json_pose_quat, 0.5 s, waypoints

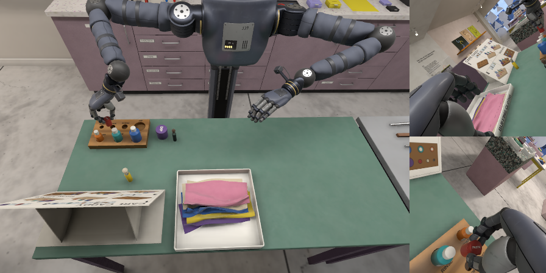R 368 -546 142, 0 -1 -100, 31 -95 1, 17, tips 15 30 124, 24 62 125, 6 62 125, -10 43 56, -22 41 51. L 430 53 205, 30 -46 -84, -41 73 -54, 65, tips 15 -7 124, 21 -87 126, 4 -87 125, -12 -88 121, -27 -89 109. Base. Camera 978 -198 826, -59 6 -80, 6 100 3
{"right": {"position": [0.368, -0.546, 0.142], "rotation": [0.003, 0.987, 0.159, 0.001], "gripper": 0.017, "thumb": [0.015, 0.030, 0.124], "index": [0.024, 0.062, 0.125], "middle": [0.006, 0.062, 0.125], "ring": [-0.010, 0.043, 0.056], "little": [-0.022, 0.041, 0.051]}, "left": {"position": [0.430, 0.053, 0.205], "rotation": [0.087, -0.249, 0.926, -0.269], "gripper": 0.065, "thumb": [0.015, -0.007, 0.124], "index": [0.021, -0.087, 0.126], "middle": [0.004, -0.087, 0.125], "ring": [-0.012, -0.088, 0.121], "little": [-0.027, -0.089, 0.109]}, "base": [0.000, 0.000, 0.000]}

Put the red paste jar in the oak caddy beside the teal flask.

{"right": {"position": [0.322, -0.515, 0.113], "rotation": [-0.002, 0.992, 0.122, 0.001], "gripper": 0.002, "thumb": [0.017, 0.043, 0.121], "index": [0.023, 0.055, 0.123], "middle": [0.006, 0.055, 0.123], "little": [-0.021, 0.041, 0.052]}, "left": {"little": [-0.027, -0.090, 0.109]}}
